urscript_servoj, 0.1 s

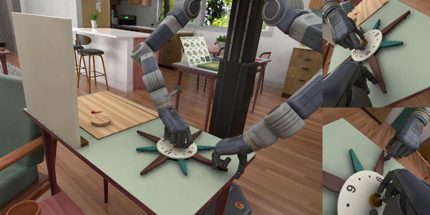R joints 13 45 -79 65 71 -53 -48, 443 79 801, 0 -1 -100, 1 100 -1, 21, tips 17 21 106, 17 72 108, 6 43 74, -10 40 66, -21 39 59. L joints 66 63 -111 71 112 -55 -90, 432 266 798, 0 0 -100, -13 99 0, 35, tips 15 -12 124, 15 -81 125, 7 -44 75, -10 -40 66, -22 -39 60. Torso joints 644. Base. Camera 1006 496 1217, -70 -62 -37, -68 73 6
servoj([0.2202, 0.7877, -1.3766, 1.1335, 1.2463, -0.9193, -0.8464]) # right
rq_move(199) # right
set_thumb([0.017, 0.021, 0.106]) # right
set_index([0.017, 0.072, 0.108]) # right
set_middle([0.006, 0.043, 0.074]) # right
set_ring([-0.010, 0.040, 0.066]) # right
set_little([-0.021, 0.039, 0.059]) # right
servoj([1.1578, 1.1052, -1.9416, 1.2339, 1.9510, -0.9684, -1.5787]) # left
rq_move(161) # left
set_thumb([0.015, -0.012, 0.124]) # left
set_index([0.015, -0.081, 0.125]) # left
set_middle([0.007, -0.044, 0.075]) # left
set_ring([-0.010, -0.040, 0.066]) # left
set_little([-0.022, -0.039, 0.060]) # left
set_torso([0.644])
set_base([0.000, 0.000, 0.0000])

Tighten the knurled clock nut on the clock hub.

servoj([0.0545, 0.8783, -1.2884, 0.8771, 1.5164, -1.1226, -1.3782]) # right
set_thumb([0.016, 0.021, 0.106]) # right
set_index([0.016, 0.072, 0.107]) # right
rq_move(160) # left
set_ring([-0.010, -0.041, 0.066]) # left
set_little([-0.021, -0.039, 0.060]) # left
set_base([0.000, 0.000, 0.0001])
